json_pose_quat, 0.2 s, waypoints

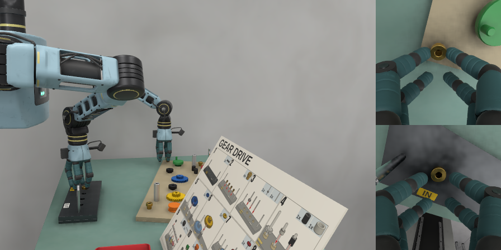R 201 86 44, 1 -1 -100, 42 -91 1, 25, tips 19 -20 130, 19 21 131, -19 16 129, -19 -16 129. L 532 382 35, 0 0 -100, 0 -100 0, 16, tips 19 16 131, 19 -16 131, -19 -15 131, -19 15 131. Base. Camera 289 -952 424, 25 95 -17, 97 -25 3
{"right": {"position": [0.201, 0.086, 0.044], "rotation": [0.005, 0.977, 0.215, 0.002], "gripper": 0.025, "thumb": [0.019, -0.020, 0.130], "index": [0.019, 0.021, 0.131], "middle": [-0.019, 0.016, 0.129], "ring": [-0.019, -0.016, 0.129]}, "left": {"position": [0.532, 0.382, 0.035], "rotation": [0.001, 1.000, 0.000, -0.001], "gripper": 0.016, "thumb": [0.019, 0.016, 0.131], "index": [0.019, -0.016, 0.131], "middle": [-0.019, -0.015, 0.131], "ring": [-0.019, 0.015, 0.131]}, "base": [0.000, 0.000, 0.000]}

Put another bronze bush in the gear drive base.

{"right": {"position": [0.202, 0.085, 0.080], "rotation": [0.000, 0.978, 0.210, 0.000], "gripper": 0.026, "thumb": [0.019, -0.021, 0.130], "middle": [-0.019, 0.021, 0.131], "ring": [-0.019, -0.021, 0.130]}, "left": {"position": [0.532, 0.383, 0.036], "rotation": [0.000, 1.000, 0.001, -0.001], "gripper": 0.000, "thumb": [0.019, 0.009, 0.128], "index": [0.019, -0.004, 0.125], "middle": [-0.019, -0.004, 0.126], "ring": [-0.019, 0.002, 0.125]}}
